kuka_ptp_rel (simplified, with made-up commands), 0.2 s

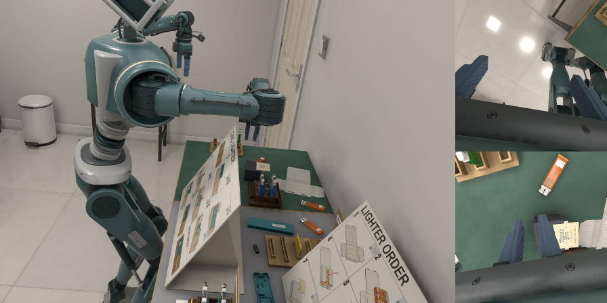R joints 92 26 -98 98 -90 73 3, 464 -39 139, 6 17 -98, 93 -37 -1, 20. L joints 108 89 -83 128 -74 109 -138, 298 366 281, 0 0 -100, 0 -100 0, 110. Torso joints 402. Base. Camera -126 -1148 708, 37 81 -46, 93 -36 11

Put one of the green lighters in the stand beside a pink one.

R: PTP_REL {A1 1.28, A2 -8.39, A3 -0.52, A4 -7.33, A5 2.32, A6 0.09, A7 0.30}
L: PTP_REL {A1 0.48, A2 -0.34, A3 0.43, A4 -0.44, A5 0.58, A6 0.73, A7 0.12}
SET_torso({t1 -4.9})
